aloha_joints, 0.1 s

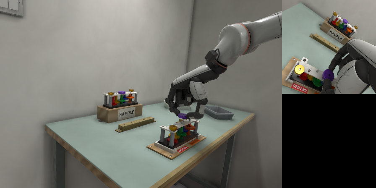R joints -31 -15 122 -9 42 -13, 459 271 895, -1 0 -100, 84 54 -1, 14, tips 24 41 155, 25 90 156, 9 63 92, -14 59 82, -31 59 74. Torso joints 302. Base. Camera -83 515 1065, 97 -16 -17, -15 -99 7
[-0.540, -0.259, 2.136, -0.154, 0.727, -0.233, 0.11, 0.024, 0.041, 0.155, 0.025, 0.090, 0.156, 0.009, 0.063, 0.092, -0.014, 0.059, 0.082, -0.031, 0.059, 0.074, 0.302, 0.000, 0.000, 0.000]

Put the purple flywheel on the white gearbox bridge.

[-0.545, -0.255, 2.153, -0.159, 0.699, -0.214, 0.00, 0.024, 0.044, 0.153, 0.025, 0.087, 0.155, 0.009, 0.063, 0.092, -0.015, 0.060, 0.082, -0.030, 0.059, 0.074, 0.302, 0.000, 0.000, 0.000]
